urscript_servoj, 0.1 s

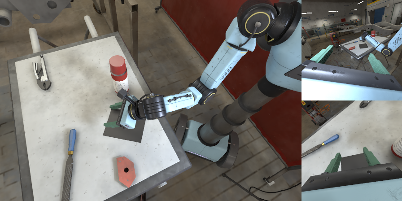R joints 15 5 34 107 -37 -80 -142, 378 -603 1105, 17 -77 -62, -98 -17 -5, 68. L joints 23 30 -8 123 -79 65 -57, 399 93 1336, 19 -98 -7, -92 -15 -37, 110. Torso joints 504. Camera 577 -405 1714, -46 -11 -88, -33 94 6
servoj([0.2666, 0.0891, 0.5984, 1.8627, -0.6376, -1.3932, -2.4812]) # right
rq_move(97) # right
servoj([0.3997, 0.5246, -0.1353, 2.1473, -1.3868, 1.1292, -0.9940]) # left
rq_move(0) # left
set_torso([0.504])

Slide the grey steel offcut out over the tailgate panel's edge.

servoj([0.2983, 0.1218, 0.5940, 1.7957, -0.6459, -1.4196, -2.5022]) # right
servoj([0.3976, 0.5257, -0.1326, 2.1491, -1.3841, 1.1299, -0.9950]) # left
